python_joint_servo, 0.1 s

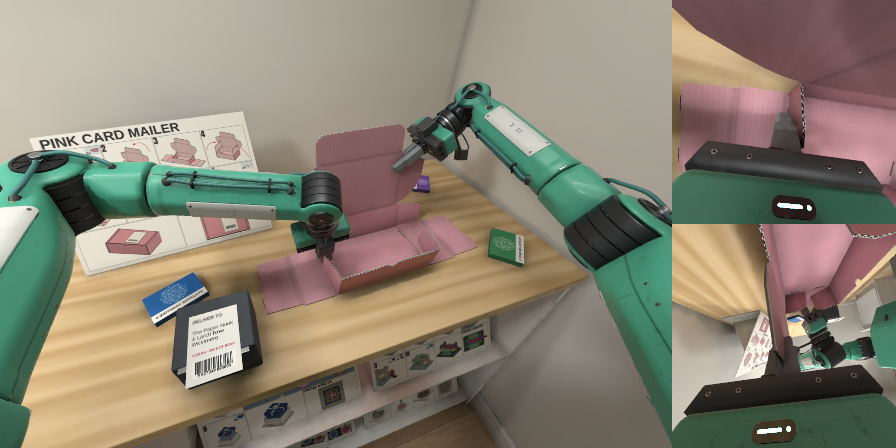R joints 85 21 -66 47 -51 99 -80, 721 -97 184, -35 76 -55, -91 -42 1, 3. L joints 95 27 -99 109 72 -84 107, 585 72 29, 33 8 -94, 39 -92 6, 0. Torso joints 548. Base. Camera 140 6 489, 76 5 -64, 7 -100 0
right.servo_j([1.487, 0.370, -1.150, 0.823, -0.893, 1.725, -1.390])
right.gripper.move(0.003)
left.servo_j([1.653, 0.475, -1.723, 1.894, 1.256, -1.472, 1.866])
left.gripper.move(0.000)
torso.move(0.548)
base.move(0.000, 0.000, 0.000)

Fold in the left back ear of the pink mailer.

right.servo_j([1.486, 0.370, -1.157, 0.826, -0.902, 1.725, -1.388])
right.gripper.move(0.000)
left.servo_j([1.661, 0.377, -1.736, 1.776, 1.275, -1.508, 1.844])
